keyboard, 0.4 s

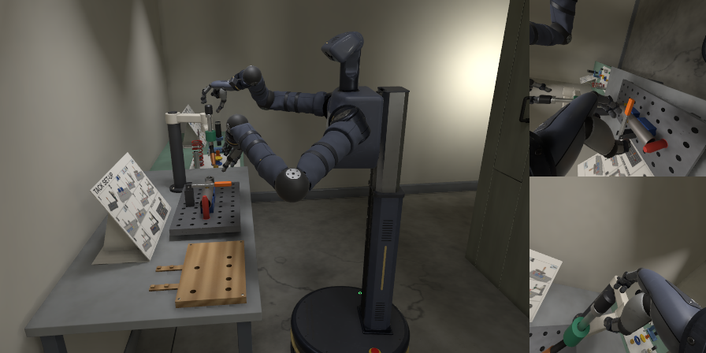R -227 259 1591, -44 87 20, -80 -49 36, 56, tips 15 11 124, 24 82 126, 6 83 125, -10 40 66, -22 39 60. L -147 442 1343, -48 87 14, -28 0 -96, 50, tips 15 -14 124, 23 -79 126, 6 -79 125, -10 -40 66, -21 -39 59. Base. Camera 1495, -1 34 94, 100 3 0

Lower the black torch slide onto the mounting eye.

R> a5 f6 s12 x4 thumb 0 2 0 index 0 -2 0 middle 0 -3 0
